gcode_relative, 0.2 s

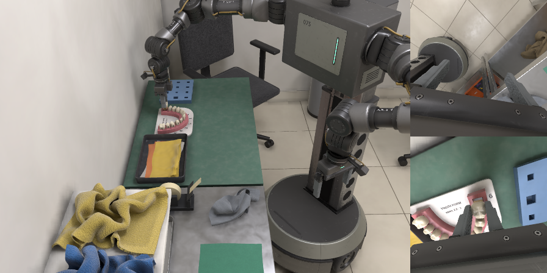R 499 -538 67, 0 0 -100, -68 -74 0, 26. L 379 328 148, 0 -1 -100, 99 -14 0, 108. Base. Camera 1190 850 1096, -42 -65 -63, -82 58 -5

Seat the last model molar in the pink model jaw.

T1 G91 G1 X0.1 Y0.0 Z-4.3 A0.0 B0.0 C0.0 S0.4
